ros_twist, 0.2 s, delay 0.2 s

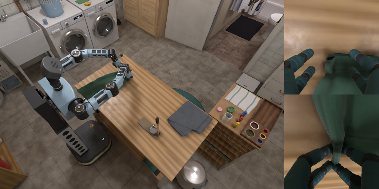R 660 -50 22, 25 9 -96, -3 100 8, 3, tips 19 0 130, 19 19 130, -19 5 132, -19 -5 132. L 663 94 65, 26 -8 -96, 3 -100 9, 62, tips 19 39 131, 19 -39 131, -19 -39 131, -19 39 131. Base. Camera -22 -937 1334, 40 41 -82, 72 -69 1

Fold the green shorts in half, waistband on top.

right_twist: {linear: {x: 0.001, y: -0.003, z: 0.000}, angular: {x: 0.15, y: 0.02, z: 0.00}}
right_gripper: {position: 0.000}
right_thumb: {thumb_x: 0.000, thumb_y: 0.000, thumb_z: 0.000}
right_index: {index_x: 0.000, index_y: 0.000, index_z: 0.000}
right_middle: {middle_x: 0.000, middle_y: 0.000, middle_z: 0.000}
right_ring: {ring_x: 0.000, ring_y: 0.000, ring_z: 0.000}
left_twist: {linear: {x: 0.003, y: -0.029, z: -0.072}, angular: {x: -0.05, y: -0.01, z: 0.00}}
left_gripper: {position: 0.057}
left_thumb: {thumb_x: 0.000, thumb_y: 0.005, thumb_z: 0.004}
left_index: {index_x: 0.000, index_y: -0.017, index_z: 0.000}
left_middle: {middle_x: 0.000, middle_y: -0.017, middle_z: 0.000}
left_ring: {ring_x: 0.000, ring_y: 0.017, ring_z: 0.000}
cmd_vel: {linear: {x: 0.000, y: 0.000}, angular: {z: 0.00}}
